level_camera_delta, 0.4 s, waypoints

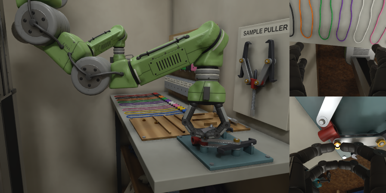R 153 212 541, -4 99 -14, 96 0 -26, 7, tips 18 -12 131, 18 12 131, -18 7 129, -18 -7 129. L -137 140 1200, 0 100 0, 31 0 -95, 126, tips 18 74 147, 18 -74 147, -18 -74 147, -18 74 147. Base. Camera 259, 0 18 98, 100 1 0

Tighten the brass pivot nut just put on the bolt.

R488502510499600501493t500502499i500496497m500500501r500499500 L500500500 B500500500
